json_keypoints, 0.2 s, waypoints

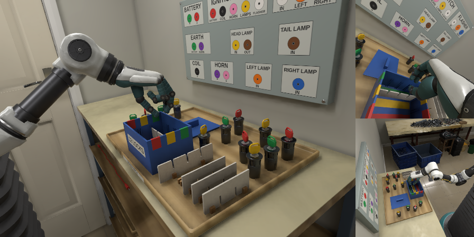R 552 -341 989, 27 -9 -96, 92 -26 28, 13, tips 15 33 124, 24 61 125, 7 60 125, -10 40 66, -21 39 60. Base. Camera 318 -825 1163, 47 81 -35, 84 -54 -11
{"arm": {"points": [519.7, -330.5, 1104.1, 536.7, -336.5, 984.3, 566.7, -345.2, 993.5], "thumb": [14.8, 32.9, 124.0], "index": [23.7, 60.6, 125.0], "middle": [6.5, 60.4, 125.0], "ring": [-10.0, 40.1, 66.0], "little": [-21.1, 39.2, 59.7]}, "base": [0.0, 0.0, 0.000]}

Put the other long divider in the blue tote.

{"arm": {"points": [537.6, -354.9, 1107.0, 541.8, -359.0, 986.0, 568.2, -376.7, 991.9], "thumb": [14.9, 32.8, 124.0], "index": [23.7, 60.7, 125.0], "middle": [6.5, 60.5, 125.0], "ring": [-10.3, 40.0, 65.3], "little": [-21.2, 39.2, 59.5]}, "base": [0.0, -0.2, 0.000]}
